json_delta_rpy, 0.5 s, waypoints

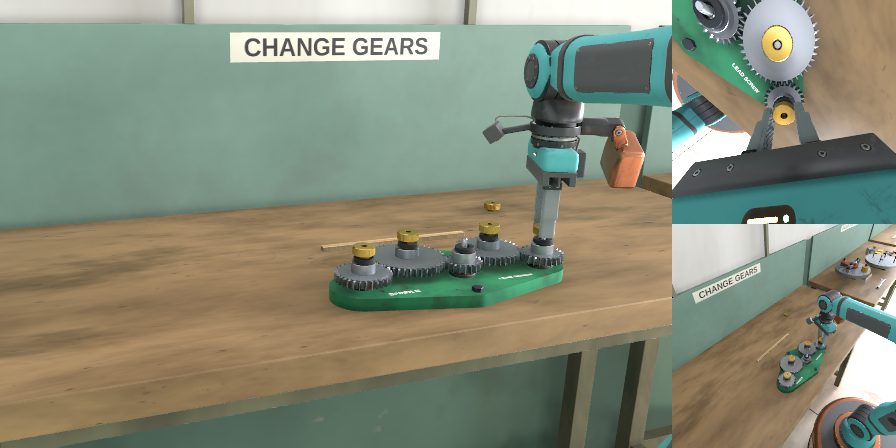R 401 -139 80, 0 0 -100, 84 -54 0, 29. Base. Camera -344 660 408, 82 -49 -30, -51 -86 2

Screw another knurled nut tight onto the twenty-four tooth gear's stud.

{"arm": {"position": {"x": 0.1, "y": 0.1, "z": 0.0}, "rotation": {"roll": -0.1, "pitch": 0.0, "yaw": -66.1}, "grip": 0.00}, "base": {"forward": 0.0, "left": 0.1, "turn_left": 0.0}}
